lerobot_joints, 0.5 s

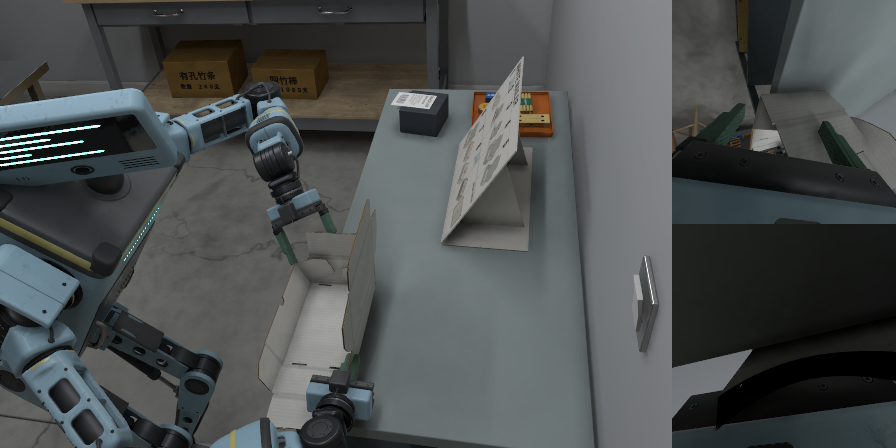R joints 86 35 -49 71 132 -67 101, 612 -121 840, 1 98 -19, -100 2 3, 3. L joints 116 59 -81 133 69 -59 165, 479 140 877, 43 -47 -77, 89 6 46, 103. Torso joints 303. Base. Camera 854 -910 1832, -23 75 -62, 97 21 -10
{"right_j1.pos": 85.5, "right_j2.pos": 34.9, "right_j3.pos": -48.9, "right_j4.pos": 70.7, "right_j5.pos": 132.0, "right_j6.pos": -67.5, "right_j7.pos": 100.8, "right_grip.pos": 2, "left_j1.pos": 115.9, "left_j2.pos": 59.2, "left_j3.pos": -81.2, "left_j4.pos": 133.5, "left_j5.pos": 69.1, "left_j6.pos": -59.5, "left_j7.pos": 164.9, "left_grip.pos": 94, "t1.pos": 303.3, "forward.pos": 0.0, "left.pos": 0.0, "turn_left.pos": 0.0}

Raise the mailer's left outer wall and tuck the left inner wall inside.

{"right_j1.pos": 85.5, "right_j2.pos": 35.0, "right_j3.pos": -48.9, "right_j4.pos": 71.0, "right_j5.pos": 131.8, "right_j6.pos": -67.3, "right_j7.pos": 100.8, "right_grip.pos": 0, "left_j1.pos": 98.1, "left_j2.pos": 41.8, "left_j3.pos": -57.9, "left_j4.pos": 128.6, "left_j5.pos": 61.2, "left_j6.pos": -86.0, "left_j7.pos": 167.9, "left_grip.pos": 78, "t1.pos": 302.6, "forward.pos": 0.1, "left.pos": 0.2, "turn_left.pos": 0.0}
